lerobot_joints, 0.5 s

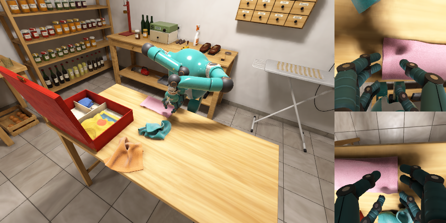R joints 148 25 -95 91 112 -81 0, 435 96 59, 11 -12 -99, 0 99 -12, 36, tips 0 -27 145, 12 26 146, -12 26 146. L joints 123 60 -77 96 -71 88 -23, 512 97 57, -10 -12 -99, 5 -99 12, 36, tips 0 27 146, 12 -26 146, -12 -26 146. Torso joints 331. Base. Camera 1261 485 714, -68 -37 -63, -51 86 5
{"right_j1.pos": 148.0, "right_j2.pos": 25.3, "right_j3.pos": -95.4, "right_j4.pos": 90.5, "right_j5.pos": 111.8, "right_j6.pos": -80.6, "right_j7.pos": 0.3, "right_grip.pos": 29, "right_thumb_x.pos": 0.0, "right_thumb_y.pos": -27.2, "right_thumb_z.pos": 145.4, "right_index_x.pos": 11.5, "right_index_y.pos": 26.2, "right_index_z.pos": 146.3, "right_middle_x.pos": -11.5, "right_middle_y.pos": 26.3, "right_middle_z.pos": 146.5, "left_j1.pos": 122.9, "left_j2.pos": 60.0, "left_j3.pos": -76.6, "left_j4.pos": 96.3, "left_j5.pos": -70.7, "left_j6.pos": 88.3, "left_j7.pos": -23.3, "left_grip.pos": 28, "left_thumb_x.pos": 0.0, "left_thumb_y.pos": 26.8, "left_thumb_z.pos": 145.5, "left_index_x.pos": 11.5, "left_index_y.pos": -26.1, "left_index_z.pos": 146.5, "left_middle_x.pos": -11.5, "left_middle_y.pos": -25.8, "left_middle_z.pos": 146.4, "t1.pos": 330.8, "forward.pos": 0.0, "left.pos": 0.0, "turn_left.pos": 0.0}

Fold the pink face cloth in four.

{"right_j1.pos": 148.1, "right_j2.pos": 24.4, "right_j3.pos": -95.5, "right_j4.pos": 89.7, "right_j5.pos": 112.0, "right_j6.pos": -80.8, "right_j7.pos": 1.8, "right_grip.pos": 29, "right_thumb_x.pos": 0.0, "right_thumb_y.pos": -27.3, "right_thumb_z.pos": 145.3, "right_index_x.pos": 11.5, "right_index_y.pos": 26.3, "right_index_z.pos": 146.2, "right_middle_x.pos": -11.5, "right_middle_y.pos": 26.5, "right_middle_z.pos": 146.4, "left_j1.pos": 122.6, "left_j2.pos": 60.1, "left_j3.pos": -76.3, "left_j4.pos": 96.5, "left_j5.pos": -70.6, "left_j6.pos": 88.4, "left_j7.pos": -25.0, "left_grip.pos": 29, "left_thumb_x.pos": 0.0, "left_thumb_y.pos": 26.9, "left_thumb_z.pos": 145.5, "left_index_x.pos": 11.5, "left_index_y.pos": -26.2, "left_index_z.pos": 146.4, "left_middle_x.pos": -11.5, "left_middle_y.pos": -26.4, "left_middle_z.pos": 146.4, "t1.pos": 330.8, "forward.pos": 0.0, "left.pos": 0.0, "turn_left.pos": 0.0}
